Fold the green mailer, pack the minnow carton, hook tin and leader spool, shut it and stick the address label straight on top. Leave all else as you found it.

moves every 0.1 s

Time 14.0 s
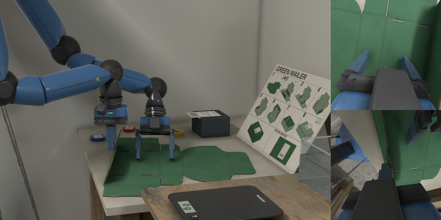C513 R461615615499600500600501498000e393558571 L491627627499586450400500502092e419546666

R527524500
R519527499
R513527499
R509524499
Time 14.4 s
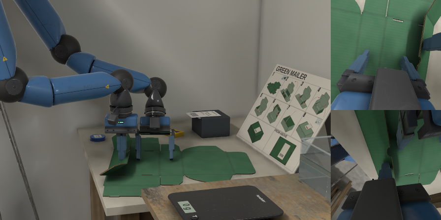C513 R467622615500600500600500498000e399557574 L491627626500587450400501502091e420546666

R506521498
R505520498
R504520498
R504519498
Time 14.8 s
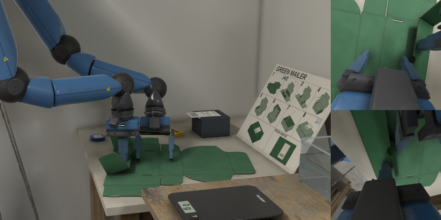C513 R468624615501600500600499498000e400557575 L491627626499586450400500502091e420546666

hold
R501513499
hold
R501513499
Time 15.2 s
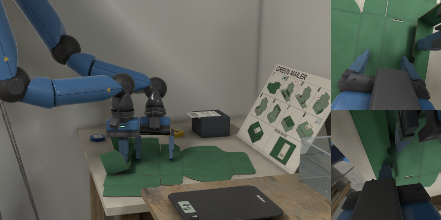C513 R468624615501600500600499498000e400557575 L491627626499586450400500502091e420546666

R501514499
hold
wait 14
R490494496500500501540
R478475492500500501540
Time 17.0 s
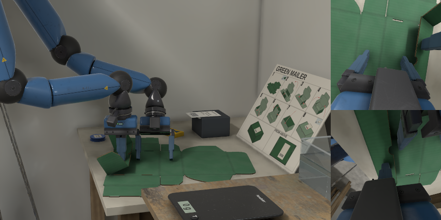C513 R465621614501600500600499498000e398558574 L491627626499586449400500502091e419546666

R463473489500500501540
R453482487500500500540
R453498481500500497540
R460510475500500493540
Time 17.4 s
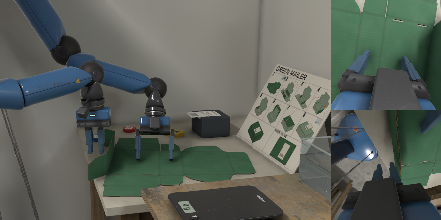C513 R446616607505600500600495498030e381559564 L491627626499586449400500502091e419546666

R466519470500499490540
R472523467500499490540
R483523461500499500528
R498519456500500510500
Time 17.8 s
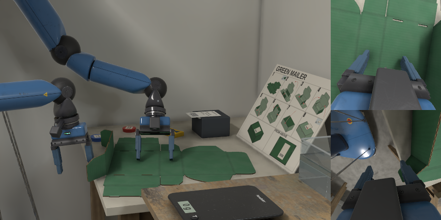C513 R435625592511599500599489500080e362556551 L491627626499586450400500502091e419546666

R517511460500500512500
R532504468499500509500
R540501484499500505500
R542500501
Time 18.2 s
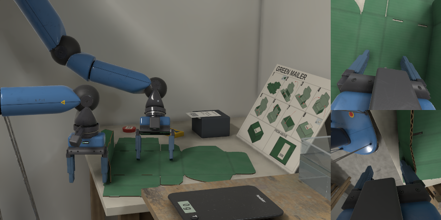C513 R448626581500600501600500500080e369558562 L491627626499586450400500502091e419546666

R537500518
R530500530
R518501537
R508501540500500500476
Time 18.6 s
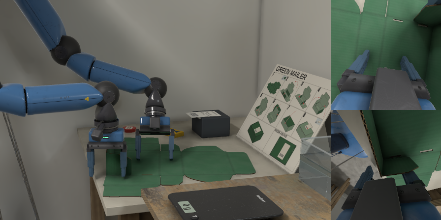C513 R458626594500600500600500499080e384559565 L491627626499586450400500502091e419546666

R500500539
R497499535501500500460
R498500521501500500460
R501501507500500500460
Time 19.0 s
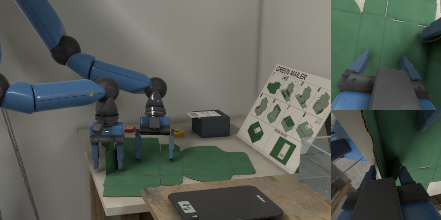C513 R457626606500600500600500499054e388559568 L491627626499586450400500502091e419546666

R502501500500500501460
R501501499500500501460
R501501499500500500460
hold
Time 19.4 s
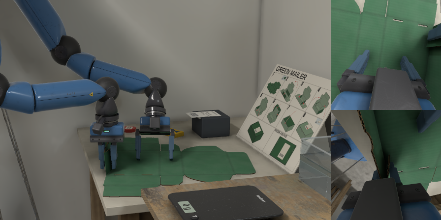C513 R457626606500600500600500499016e388559568 L491627626499586450400500502091e419546666

hold
hold
hold
R501502500500499501537
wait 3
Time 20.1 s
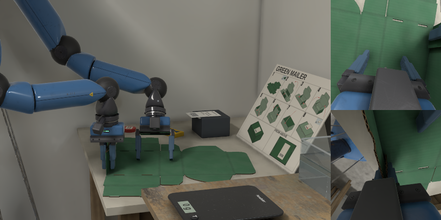C513 R457626606501600500600499499014e388559568 L491627626499586450400500502091e419546666

hold
hold
hold
hold
